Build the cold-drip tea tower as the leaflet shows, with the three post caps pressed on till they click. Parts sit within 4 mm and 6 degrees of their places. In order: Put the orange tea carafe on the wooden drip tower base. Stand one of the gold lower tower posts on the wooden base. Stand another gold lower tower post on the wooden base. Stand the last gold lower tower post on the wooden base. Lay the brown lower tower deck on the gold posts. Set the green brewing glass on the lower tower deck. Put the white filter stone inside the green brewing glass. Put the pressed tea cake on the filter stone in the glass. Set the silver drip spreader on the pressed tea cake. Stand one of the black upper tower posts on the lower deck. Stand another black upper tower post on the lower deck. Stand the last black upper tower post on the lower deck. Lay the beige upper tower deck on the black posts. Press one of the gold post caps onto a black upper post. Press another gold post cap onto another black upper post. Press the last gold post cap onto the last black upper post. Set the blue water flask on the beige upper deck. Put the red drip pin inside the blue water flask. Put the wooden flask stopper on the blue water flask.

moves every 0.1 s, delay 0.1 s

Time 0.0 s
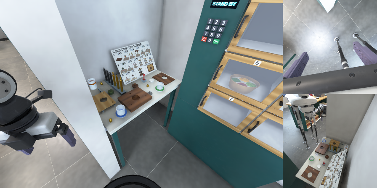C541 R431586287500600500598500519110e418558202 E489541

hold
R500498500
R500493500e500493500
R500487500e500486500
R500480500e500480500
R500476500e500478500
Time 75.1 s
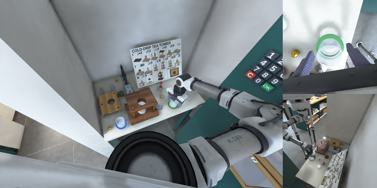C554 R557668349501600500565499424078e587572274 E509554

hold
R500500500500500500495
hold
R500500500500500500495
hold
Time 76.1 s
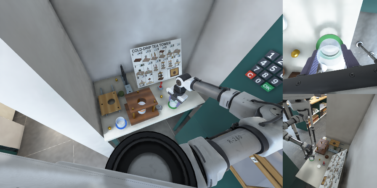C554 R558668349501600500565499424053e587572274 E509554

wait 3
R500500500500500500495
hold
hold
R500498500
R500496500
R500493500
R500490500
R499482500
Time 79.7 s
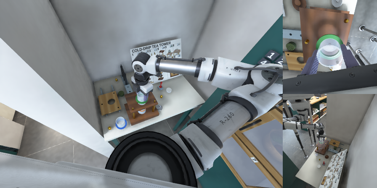C554 R501631339500600500564500423051e575554293 E509554

R500505500
R500507500
R500509500
R500509500
R500509500
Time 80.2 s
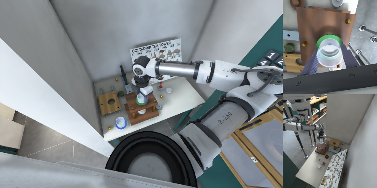C554 R501635339500600500564500423051e576557294 E509554

R500506500
R500504500
hold
hold
R500501500500500499517
hold
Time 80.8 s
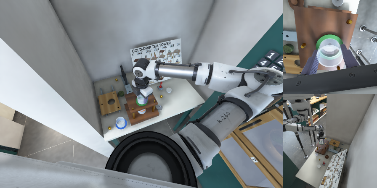C554 R501637339500600500564500423051e576558295 E509554

hold
hold
hold
hold
hold
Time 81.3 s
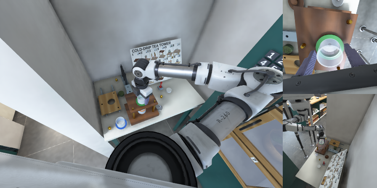C554 R501638339501600500564500423068e575558295 E509554

hold
R500498500
R500495500
R500491500e500494498
R500487500e500492497
R500484500e500489496
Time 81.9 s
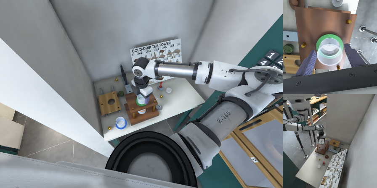C554 R501636339501600500564500423068e575557295 E509554

R502483501
R507485506500499500500
R515491513500497500500
R526502523500489500500
R535511530500480500500
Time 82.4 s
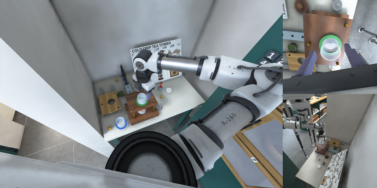C554 R504628342501600501566500425068e576553292 E509554

R539516534500472500500e507517495
R540517535500468500500e505515497
R539518535500466500500e503515500
R539518535500466500500e502517502
R539517535501466500500e500518505
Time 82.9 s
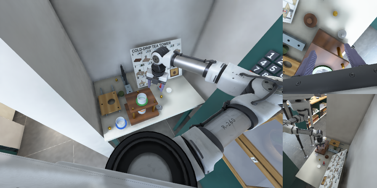C554 R524636358501600500594499465068e579562290 E509554

R539518535501466500500e497516509
R539519535501466499500
R538521534501466499500
R535528531500466500500
R530534527500467500500e491521515
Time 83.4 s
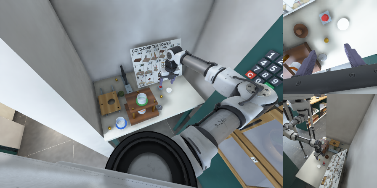C554 R546645376501600501597499526068e578571294 E509554

R522541520501473499500e491521513
R515543514501480499500e492524509
R507536508501488500500e494520506
R502525503
R500511501
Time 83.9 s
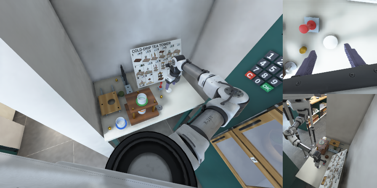C554 R557666385501600500577499564068e574584300 E509554

hold
hold
hold
R500506501500500499500
R500511501
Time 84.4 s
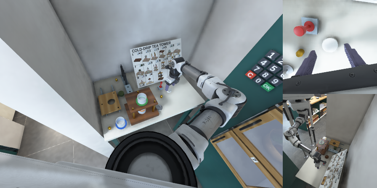C554 R557668385501600501576499565068e573585301 E509554

R500516500
R500516500
R499514500
R500509501
hold
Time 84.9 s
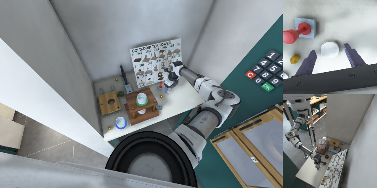C554 R557676385502600501576498565068e572589301 E509554

R500501500
hold
R500500500500501500495
hold
hold
hold
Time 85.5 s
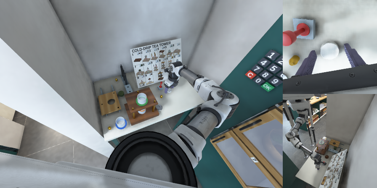C554 R557676386502600501577498564068e572590302 E509554

hold
hold
R500500500500500500495
hold
R500500500500500500495
hold
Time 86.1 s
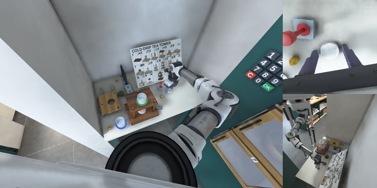C554 R557676386502600501577498564059e572590302 E509554

R500500500500500500495
hold
R500500500500500500495
hold
R500500500500500500495
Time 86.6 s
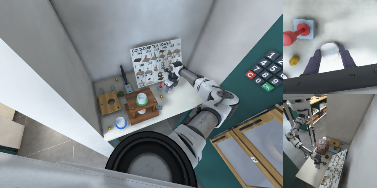C554 R557676386502600501577498564044e572590302 E509554

hold
R500500500500500500495
hold
R500500500500500500505
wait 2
R500499500
R500497500
R500493500
R499489499
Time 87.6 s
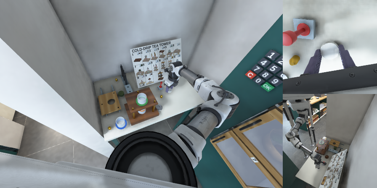C554 R557676386502600501577498564043e572590302 E509554

R497482498500499500500e504487497
R494474495500498500500e506481495
R487466489500494500500e508478493
R479462482500490500500e510477488
R473464475499486500500e510477487
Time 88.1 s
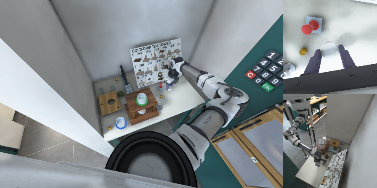C554 R554664383502600501574498567043e575582299 E509554

R470467472499484500500e509478486
R467470471499483500500e507480488
R466470471500483501500
R466471470499483501500
R466471470499483500500
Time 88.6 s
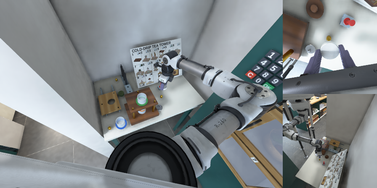C554 R538647370502600502553498585043e579571292 E509554

R466472470499483500500e501482495
R466472470499482500500e500481496
R466472470499482501500e499482497
R466472470499483501500
R466473470500484500500
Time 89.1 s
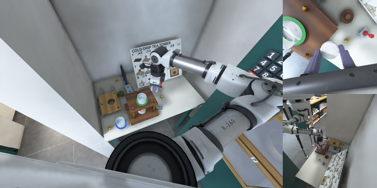C554 R519632354501600501523499597043e579561289 E509554

R466477470500485500500
R470488474499489500500
R476500479499494501500e494496508
R485509487e496500506
R493512494500499500500e498504505
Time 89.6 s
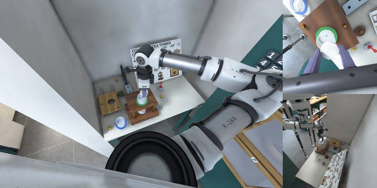C554 R503624340501600501501499600043e577557292 E509554

R497508499
R499503500
hold
hold
hold
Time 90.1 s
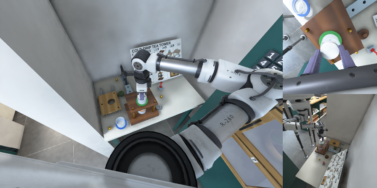C554 R501627339501600501500499600043e577558293 E509554

R500503501500500501500
R500505501
R500506501
R500506500
R500505500
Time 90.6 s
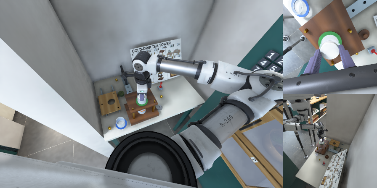C554 R500629339500600501500499600043e577559293 E509554

R500504500
hold
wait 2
R500500500500500500514
hold
hold
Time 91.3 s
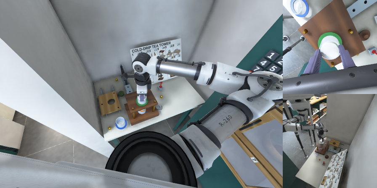C554 R500631339500600501500499600043e577560294 E509554

hold
hold
hold
hold
hold
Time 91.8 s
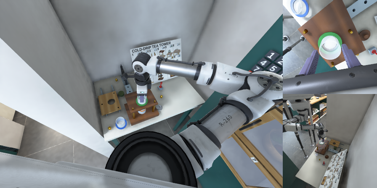C554 R500631339500600501500499600057e577560294 E509554

hold
R500496500
R500491501500500500505
R497485503
R492483508
R481490517e483493522
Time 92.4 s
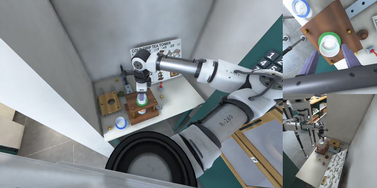C554 R500626340500600501500499600057e576559294 E509554

R472501526e476498533
R466513532e469505540
R463521534
R463524535
R463525535
